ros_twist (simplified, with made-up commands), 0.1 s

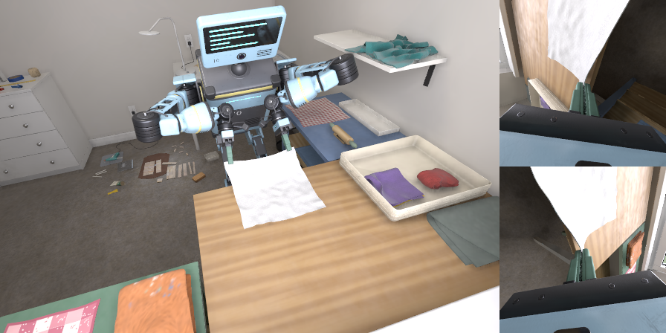R 439 -132 852, 67 -9 -74, 74 0 67, 2. L 437 126 852, 67 9 -74, -74 2 -67, 2. Base. Camera 1275 -209 1488, -77 14 -63, 25 96 -8

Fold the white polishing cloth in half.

right_twist: {linear: {x: -0.103, y: 0.010, z: 0.118}, angular: {x: 0.00, y: 0.70, z: 0.01}}
right_gripper: {position: 0.000}
left_twist: {linear: {x: -0.100, y: 0.004, z: 0.114}, angular: {x: -0.05, y: 0.73, z: 0.00}}
left_gripper: {position: 0.000}
cmd_vel: {linear: {x: 0.000, y: 0.000}, angular: {z: 0.00}}
